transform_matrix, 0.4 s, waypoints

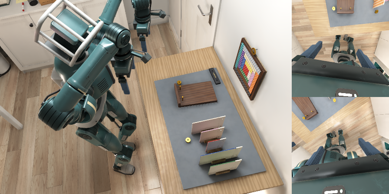R 311 -165 551, 0 0 -100, 0 -100 0, 110. L 325 136 462, 0 0 -100, 0 -100 0, 110. Base. Camera 522 -704 1237, -16 55 -82, 99 13 -11
right matrix: 1.000 0.000 0.001 0.311 0.000 -1.000 -0.001 -0.165 0.001 0.001 -1.000 0.551; gripper: 0.110
left matrix: 1.000 0.000 0.000 0.325 0.000 -1.000 -0.001 0.136 0.000 0.001 -1.000 0.462; gripper: 0.110
base: 0.000 0.000 0.000

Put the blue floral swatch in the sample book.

right matrix: 1.000 0.000 0.000 0.311 0.000 -1.000 -0.001 -0.165 0.000 0.001 -1.000 0.551
left matrix: 1.000 0.000 0.001 0.325 0.000 -1.000 -0.001 0.135 0.001 0.001 -1.000 0.462
base: 0.018 0.032 -0.070
